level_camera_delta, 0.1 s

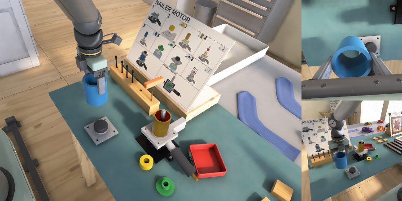R -144 489 549, 0 100 -1, 62 -1 -78, 78. Camera 1474, 7 71 70, 100 -9 0

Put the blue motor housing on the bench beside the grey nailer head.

R466528517500500500490
